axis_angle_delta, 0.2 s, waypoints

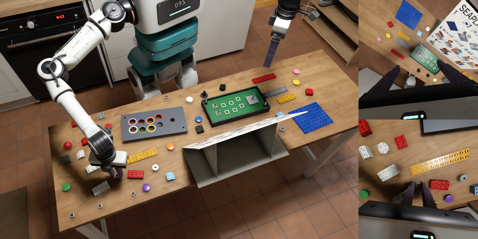R 437 -515 26, 0 0 -100, 64 77 0, 23. L 481 199 323, 0 0 -100, 50 -87 0, 128. Base. Camera 928 -543 1046, -46 31 -83, 57 82 -1

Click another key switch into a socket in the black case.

right position: 0.0 0.0 -0.6; rotation: -0.27 -0.96 -0.08 0.1
left position: 0.0 0.0 0.0
base: 0.0 0.0 0.0
